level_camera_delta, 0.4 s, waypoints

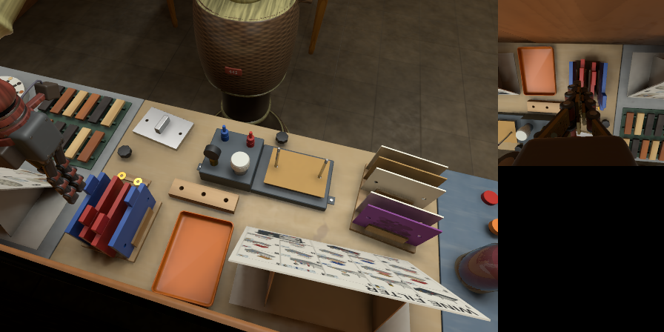R -320 508 242, 4 99 -11, -98 6 20, 0. Base. Camera 785, 1 87 50, 100 -2 0

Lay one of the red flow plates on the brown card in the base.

R470578503511508503519 B500500500
